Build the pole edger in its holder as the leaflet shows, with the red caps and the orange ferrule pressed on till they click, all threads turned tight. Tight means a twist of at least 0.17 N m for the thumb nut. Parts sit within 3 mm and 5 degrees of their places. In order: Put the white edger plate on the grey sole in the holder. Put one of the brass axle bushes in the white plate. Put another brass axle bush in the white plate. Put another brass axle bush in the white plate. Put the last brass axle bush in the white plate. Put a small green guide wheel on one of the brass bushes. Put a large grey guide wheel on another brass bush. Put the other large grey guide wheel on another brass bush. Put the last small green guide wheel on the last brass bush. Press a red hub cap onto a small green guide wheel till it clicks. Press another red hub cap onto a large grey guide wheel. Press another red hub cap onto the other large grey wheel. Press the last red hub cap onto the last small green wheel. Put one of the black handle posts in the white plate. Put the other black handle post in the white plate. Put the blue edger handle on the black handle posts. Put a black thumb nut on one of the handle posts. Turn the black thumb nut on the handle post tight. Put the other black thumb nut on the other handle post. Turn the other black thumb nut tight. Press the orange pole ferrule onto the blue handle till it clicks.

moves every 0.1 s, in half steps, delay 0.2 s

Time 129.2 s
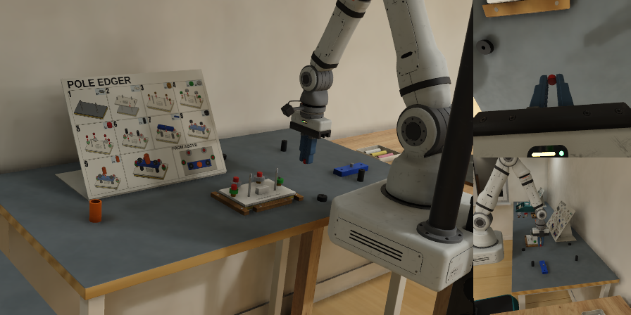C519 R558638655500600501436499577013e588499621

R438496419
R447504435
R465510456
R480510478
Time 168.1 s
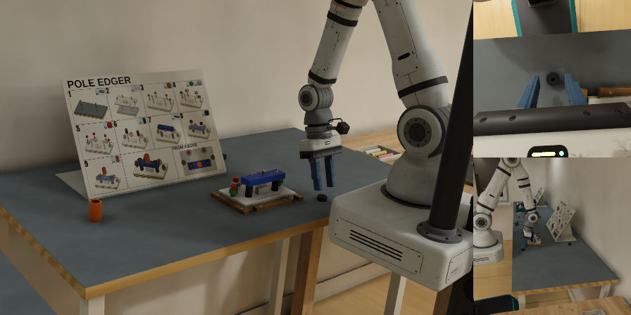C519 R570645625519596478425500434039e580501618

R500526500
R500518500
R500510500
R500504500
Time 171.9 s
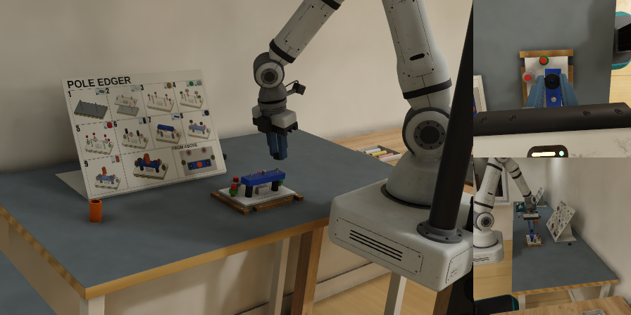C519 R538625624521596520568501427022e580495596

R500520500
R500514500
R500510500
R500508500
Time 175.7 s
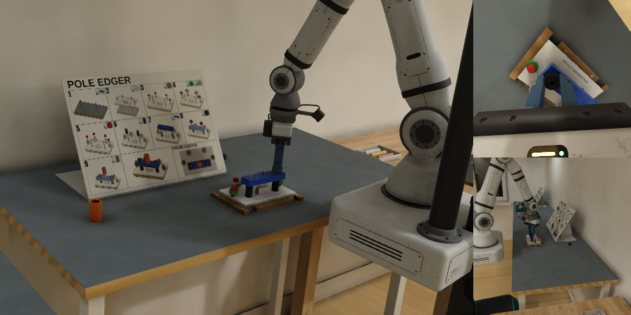C519 R538634623500600500484500401022e581496602

R500500500500612500500
R500500500500612500500
R500500500502612499500
R500500500502614499500
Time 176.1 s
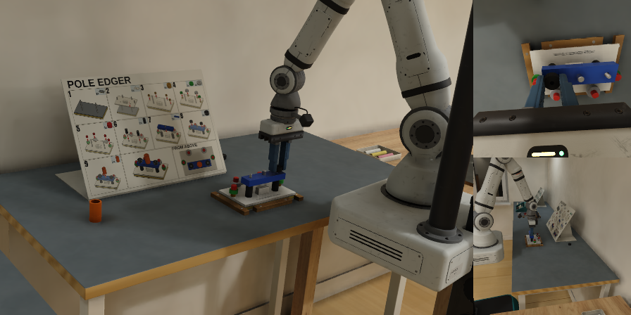C519 R538634623499600500417499444022e581496602

R500500500500614500500
R500500500500612500500
R500500500500612500500
R500500500500612500500
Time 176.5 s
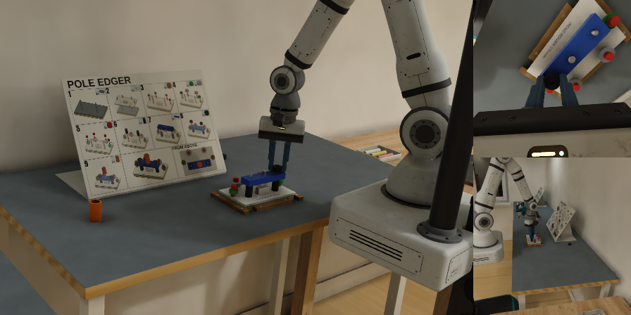C519 R538634623499600500402499522022e581496602

R500500500500612500500
R500500500500612500500
R500500500500612500500
R500500500500606500500
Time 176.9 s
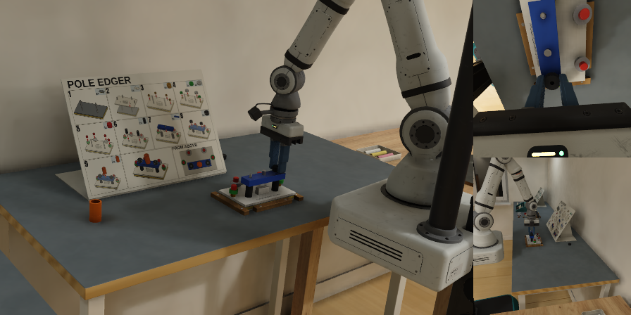C519 R538634623499600501448499585022e581496602

R500500500500568500500
R500500500500526500500
hold
hold
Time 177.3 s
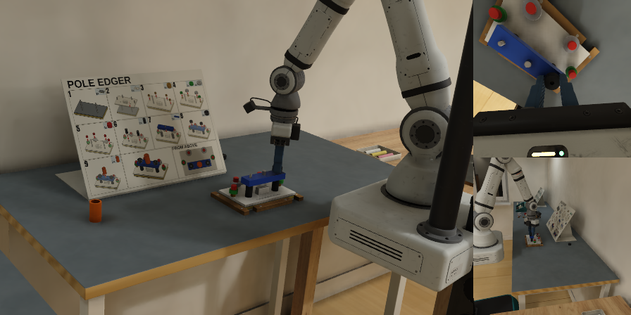C519 R538634623500600501514499599022e581496602

R500498500500500500511
R500498500500494500500
R500498500500456500500
R500498500500416500500
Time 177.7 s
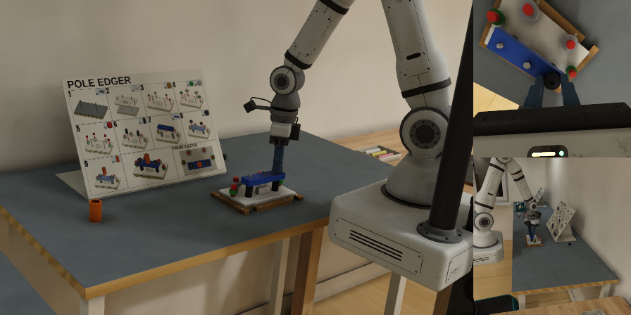C519 R538634623500600501515499599030e581496602

R500498500500394500500
R500500500500390500500
R500500500499390498500
R500500500499390498500
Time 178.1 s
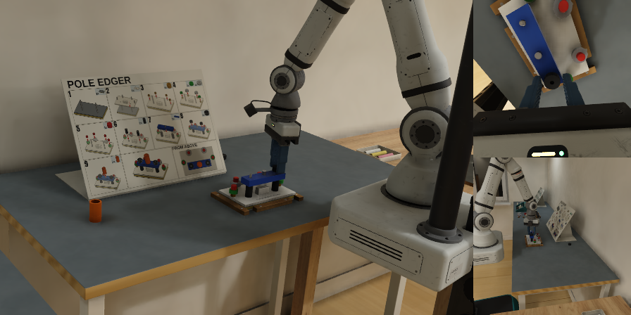C519 R538634623499600501457499590033e581496602

R500500500500390500500
R500500500500390500500
R500500500500390500500
R500500500500390500500
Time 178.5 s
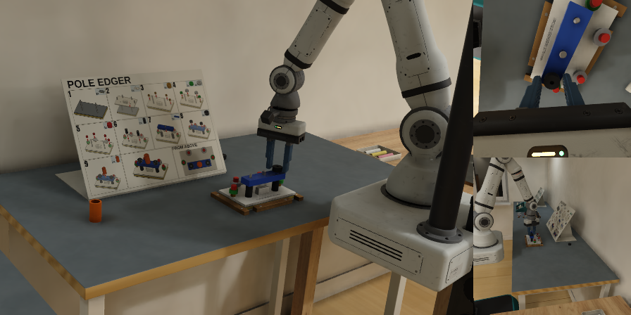C519 R538634623500600501406500533033e581496602

R500500500500390500500
R500500500500390500500
R500500500500390500500
R500500500500390500500
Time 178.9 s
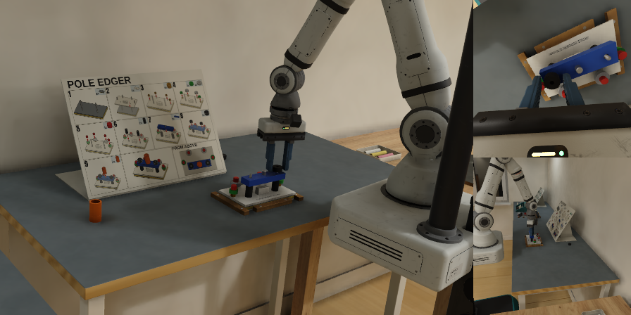C519 R538634623500600501410500456033e581496602

R500498500500390500500
R500498500500390500500
R500500500500390500500
R500500500500390500500
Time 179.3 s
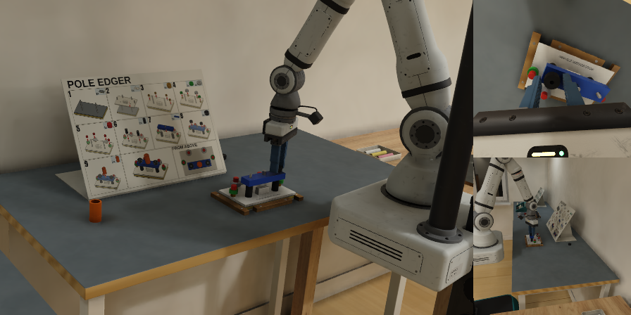C519 R538634623499600500468500405033e581496602

R500500500500390500500
R502500499500390500500
R502500499500390500500
R500500500500390500500
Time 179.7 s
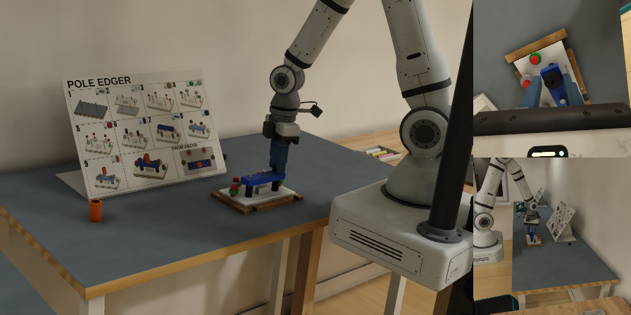C519 R538634623499600500545500411033e581496602

R500500500500390500500
R501500502500390500500
R500498500500390500500
R500498500501390502500
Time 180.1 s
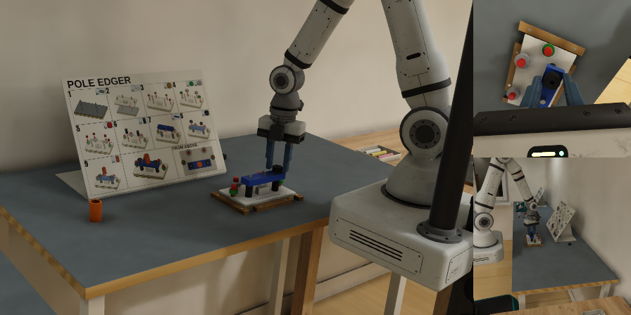C519 R538634623500600500595500470033e581496602

R500500500501390502500
R500500500500398500500
R500500500500434500500
R500500500500474500500
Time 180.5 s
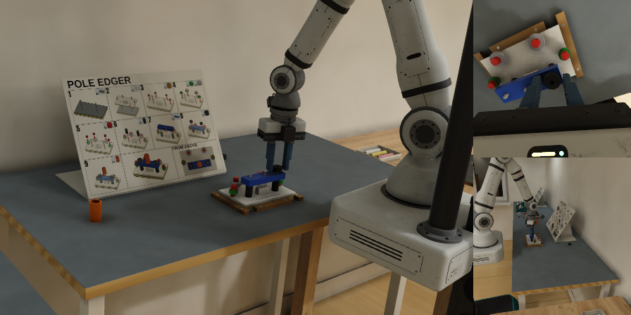C519 R538634623500600500589500546033e581496602

hold
R500500500500500500467
hold
hold
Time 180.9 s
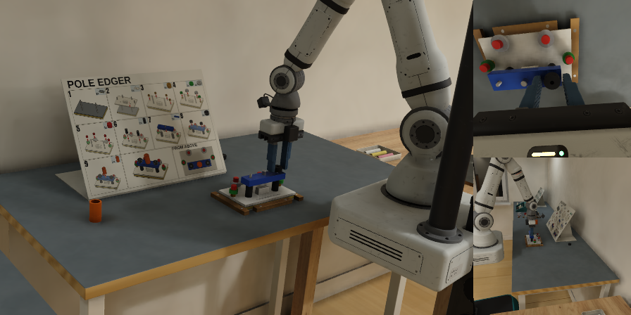C519 R538634623500600500578500563033e581496602

hold
R500500500500508500500
R500500500500544500500
R500500500500584500500
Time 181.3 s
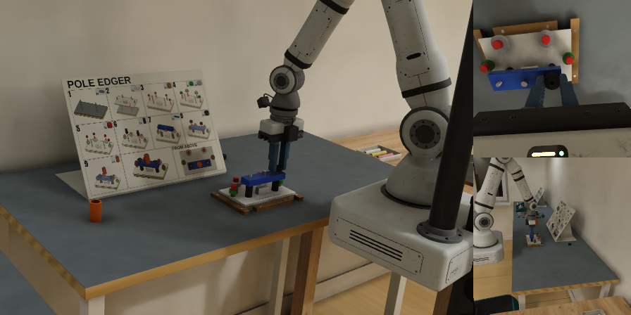C519 R538634623500600500578500563022e581496602

R500500500500606500500
R500500500500610500500
R500500500500610500500
R500500500500610500500
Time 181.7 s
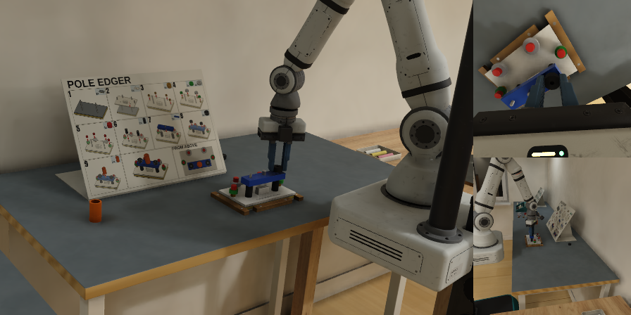C519 R538634623500600500600500508022e581496602

R500500500500610500500
R500500500500610500500
R500500500500610500500
R500500500500610500500
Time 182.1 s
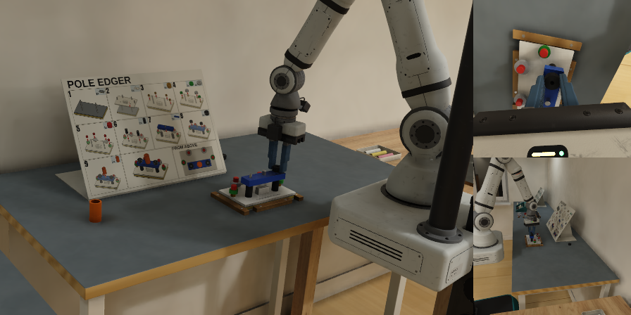C519 R538634623500600500576500435022e581496602

R500500500500610500500
R500500500500610500500
R500500500500610500500
R500500500500610500500
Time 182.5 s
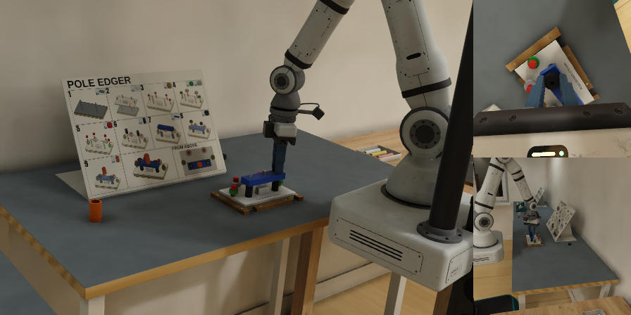C519 R538634623500600500507500400022e581496602

R500500500500610500500
R500500500500610500500
R500500500500612500500
R500500500500612500500
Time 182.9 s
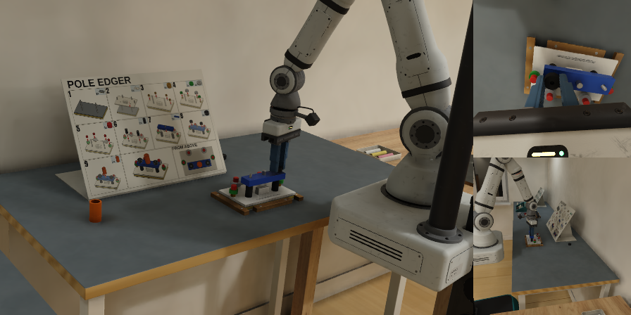C519 R538634623500600500434500425022e581496602

R500500500500610500500
R500500500500610500500
R500500500500610500500
R500500500500610500500
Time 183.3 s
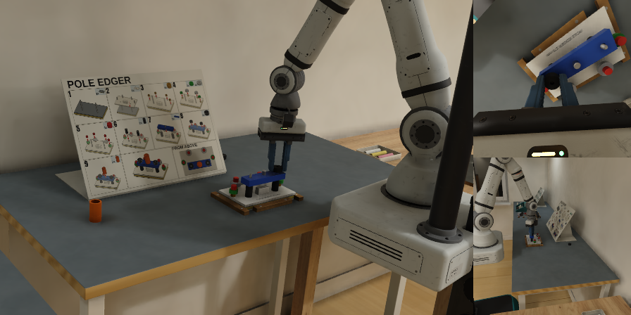C519 R538634623500600500400500495022e581496602

R500500500500610500500
R500500500500610500500
R500500500500610500500
R500500500500610500500
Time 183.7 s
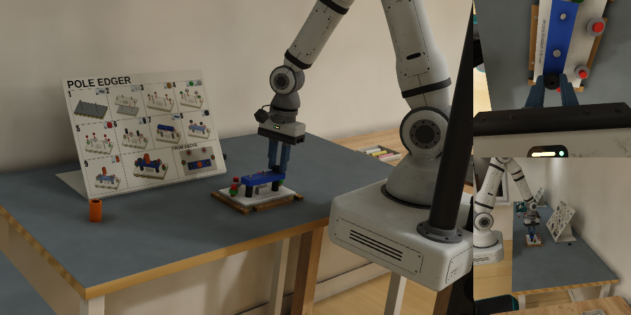C519 R538634623500600500426500567022e581496602

R500500500500610500500
R500500500500604500500
R500500500500566500500
R500500500500526500500
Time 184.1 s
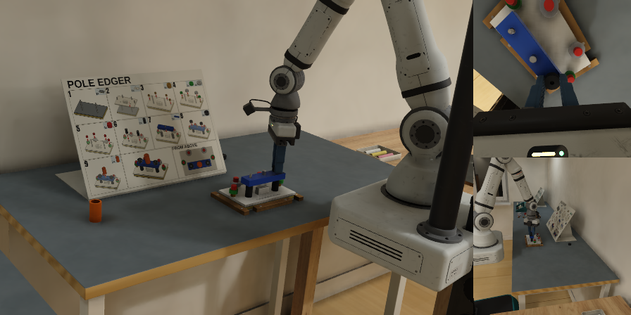C519 R538634623500600500496500600022e581496602

hold
hold
R500500500500500500511
hold
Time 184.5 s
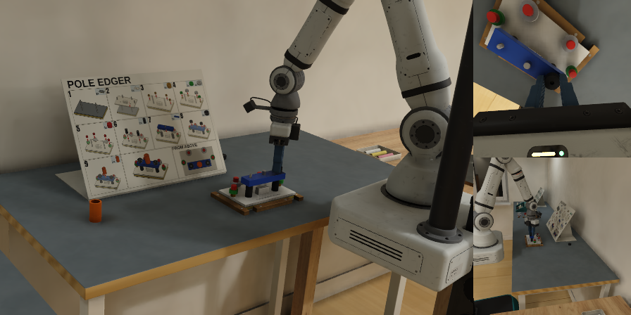C519 R538634623500600500516500599022e581496602

hold
hold
R500498500500492500500
R500498500500456500500
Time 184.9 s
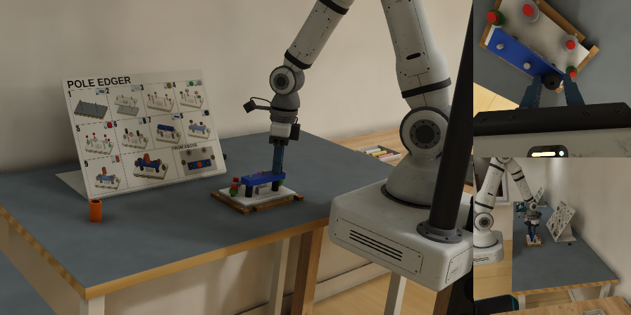C519 R538634623500600500516500599033e581496602

R500500500500416500500
R500500500500394500500
R500500500500390500500
R500500500500390500500
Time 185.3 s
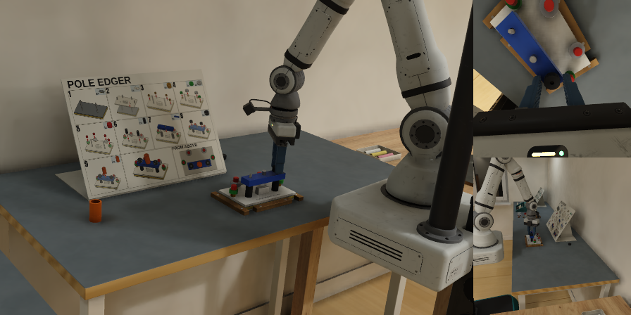C519 R538634623500600500476500597033e581496602

R500500500500390500500
R500500500500390500500
R502500499500390500500
R502500499500390500500
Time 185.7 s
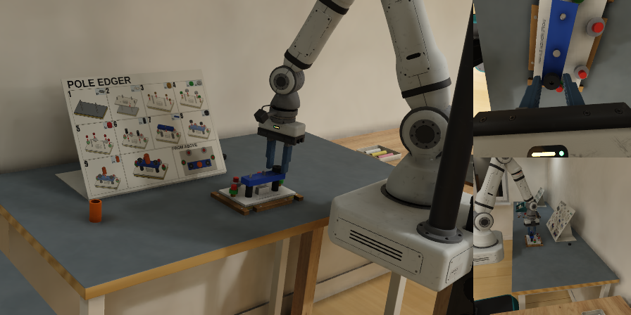C519 R538634623500600501414499551033e581496602

R500498500500390500500
R501498502500390500500
R501500502500390500500
R500500500500390500500
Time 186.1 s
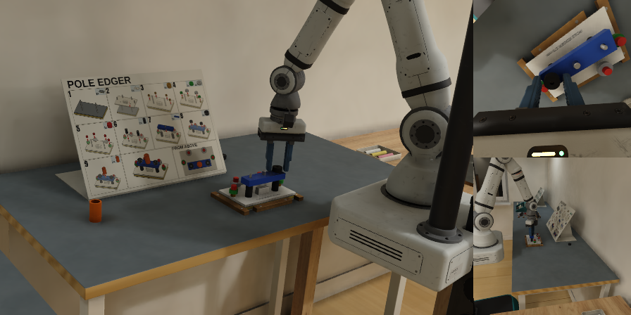C519 R538634623499600500403499475033e581496602

R499500498500390500500
R500500500500390500500
R500500500502390499500
R500500500502390499500
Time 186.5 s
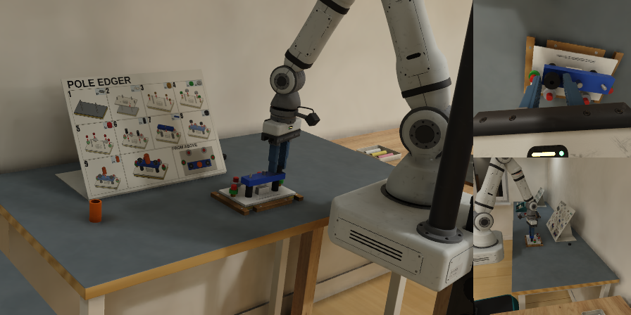C519 R538634623499600500450500413033e581496602

R500500500500390500500
R500500500500390500500
R500500500500390500500
R500500500500390500500
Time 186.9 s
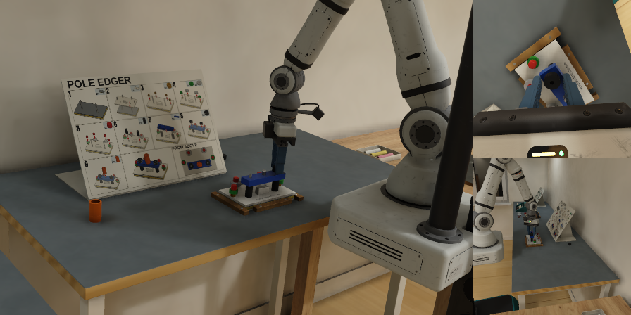C519 R538634623499600500527500404033e581496602

R500498500500390500500
R500498500500390500500
R500500500500390500500
R500500500500390500500
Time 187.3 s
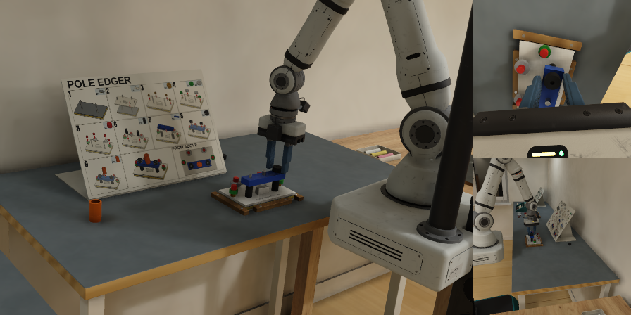C519 R538634623500600500587500451033e581496602

R500500500500390500500
R500500500500390500500
R500500500500396500500
R500500500500434500500
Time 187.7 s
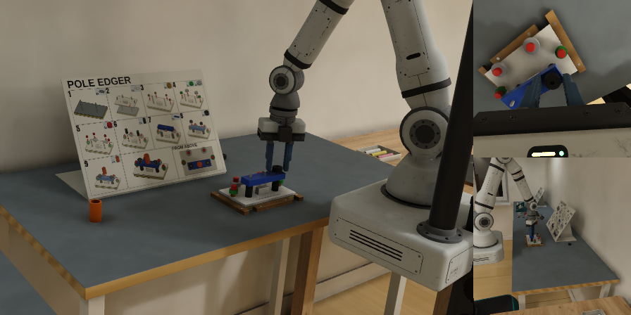C519 R538634623500600500596500528033e581496602

R500498500500474500500
hold
R500500500500500500467
hold
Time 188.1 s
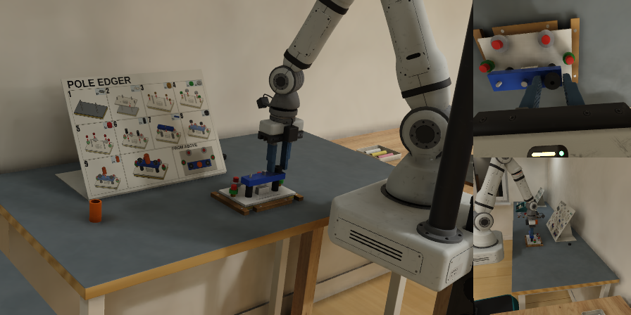C519 R538634623500600500577500563033e580496602

hold
hold
R500500500500508500500
R500500500500544500500
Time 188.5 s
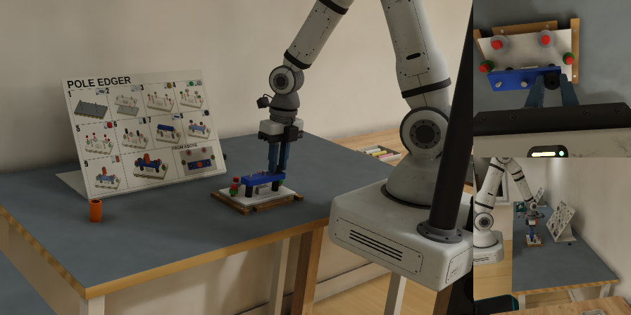C519 R538634623500600500577500563023e580496602

R500500500500584500500
R500500500501606502500
R500500500501610502500
R500500500500610500500
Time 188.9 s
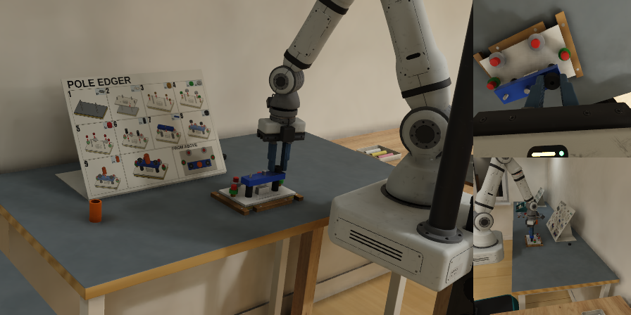C519 R538634623500600500596500528023e580496602

R500500500498610501500
R500500500500610500500
R500500500500610500500
R500500500500610500500
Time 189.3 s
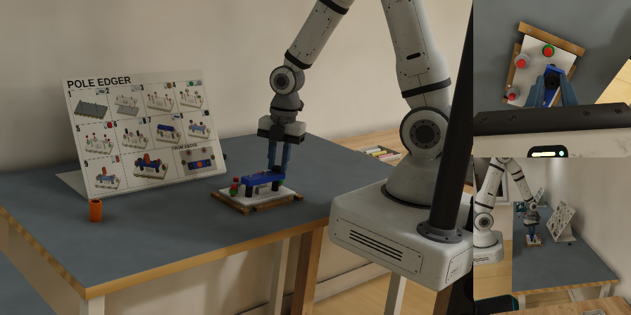C519 R538634623500600500587500451023e581496602

R500500500500612500500
R500500500500610500500
R500500500500610500500
R500500500500610500500
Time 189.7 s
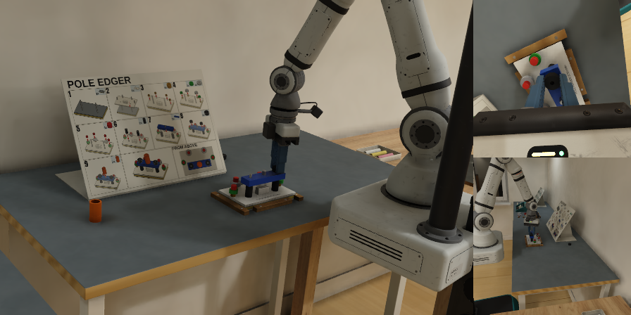C519 R538634623500600500526500404023e581496602

R500500500500610500500
R500500500500610500500
R500500500500610500500
R500500500500610500500
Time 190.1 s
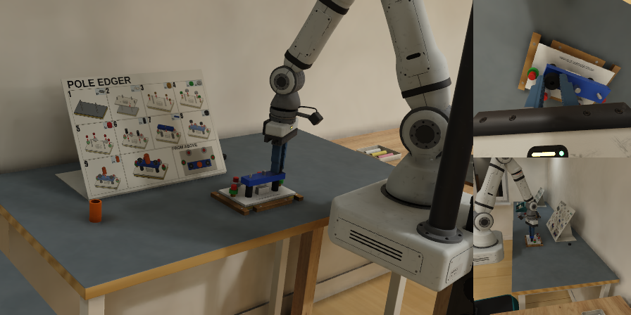C519 R538634623500600500450500413023e581496602

R500500500500610500500
R500500500500610500500
R500500500500610500500
R500500500500612500500
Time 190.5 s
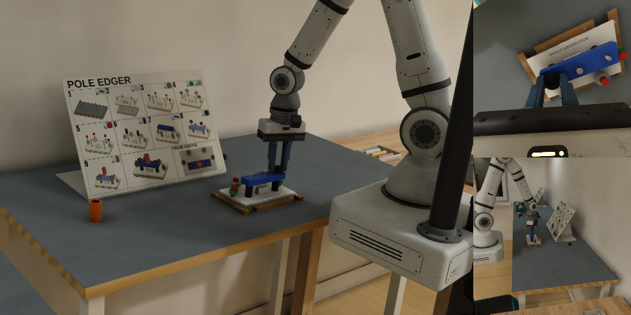C519 R538634623500600500403500475023e581496602

R500500500500612500500
R500500500500610500500
R500500500500610500500
R500500500500610500500
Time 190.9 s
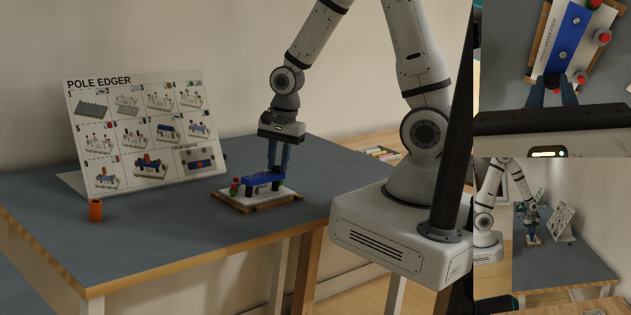C519 R538634623500600500414499552023e580496602

R500500500500610500500
R500500500500610500500
R500500500500602500500
R500500500500566500500
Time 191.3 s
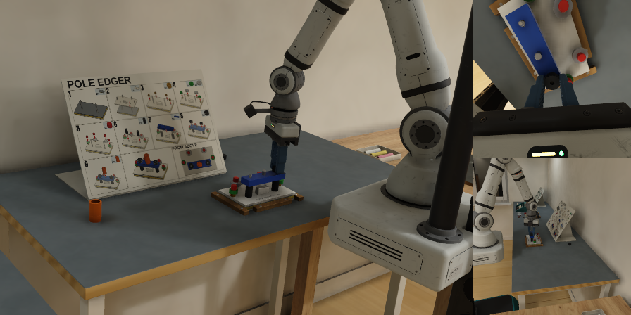C519 R538634623500600500476500597023e580496602

R500500500500526500500
hold
hold
R500500500500500500510
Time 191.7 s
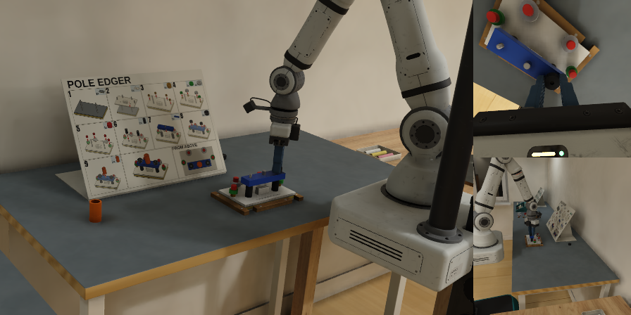C519 R538634623500600500516500599022e580496602

hold
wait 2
R500498500500492500500
R500498500500456500500
R500500500500416500500
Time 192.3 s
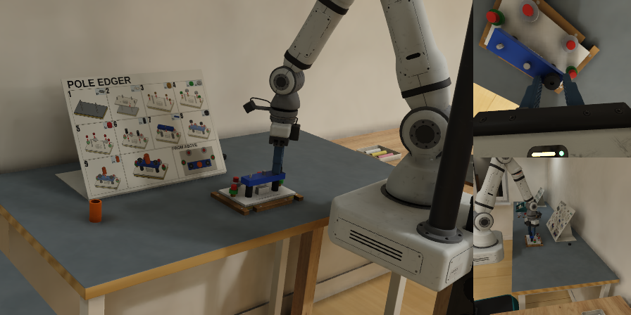C519 R538634623500600500516500599032e580496602

R500500500500396500500
R502500499500390500500
R502500499500390500500
R500500500500390500500
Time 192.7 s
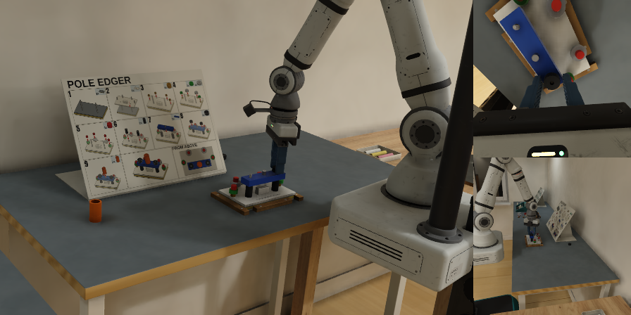C519 R538634623500600500467500594032e580496602

R500500500500390500500
R500500500500390500500
R500500500500390500500
R500498500500390500500
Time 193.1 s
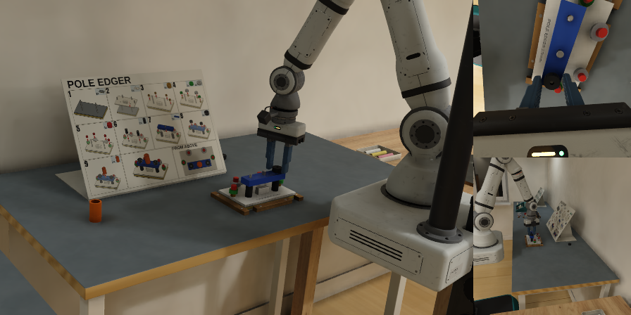C519 R538634623499600500409499542032e580496602

R500498500500390500500
R501500502500390500500
R500500500500390500500
R500500500500390500500
